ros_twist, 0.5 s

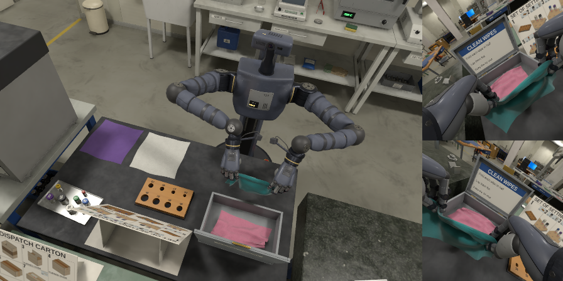R 592 -62 1007, 4 17 -98, 100 -2 4, 0, tips 14 37 125, 22 50 126, 5 49 125, -13 47 122, -28 48 109. L 606 96 1007, 1 -18 -98, -98 18 -4, 0, tips 12 -45 123, 22 -52 126, 4 -57 123, -12 -48 122, -28 -50 109. Base. Camera 1234 -109 2005, -63 -7 -77, -19 98 6

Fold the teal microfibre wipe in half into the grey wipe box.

right_twist: {linear: {x: 0.089, y: -0.010, z: 0.011}, angular: {x: 0.00, y: -0.05, z: 0.00}}
right_gripper: {position: 0.000}
right_thumb: {thumb_x: 0.000, thumb_y: 0.000, thumb_z: 0.000}
right_index: {index_x: 0.000, index_y: 0.000, index_z: 0.000}
right_middle: {middle_x: 0.000, middle_y: 0.000, middle_z: 0.000}
right_ring: {ring_x: 0.000, ring_y: 0.000, ring_z: 0.000}
right_little: {little_x: 0.000, little_y: 0.000, little_z: 0.000}
left_twist: {linear: {x: 0.090, y: -0.011, z: 0.009}, angular: {x: -0.01, y: -0.04, z: -0.01}}
left_gripper: {position: 0.000}
left_thumb: {thumb_x: 0.000, thumb_y: 0.000, thumb_z: 0.000}
left_index: {index_x: 0.000, index_y: 0.000, index_z: 0.000}
left_middle: {middle_x: 0.000, middle_y: 0.000, middle_z: 0.000}
left_ring: {ring_x: 0.000, ring_y: 0.000, ring_z: 0.000}
left_little: {little_x: 0.000, little_y: 0.000, little_z: 0.000}
cmd_vel: {linear: {x: 0.000, y: 0.000}, angular: {z: 0.000}}
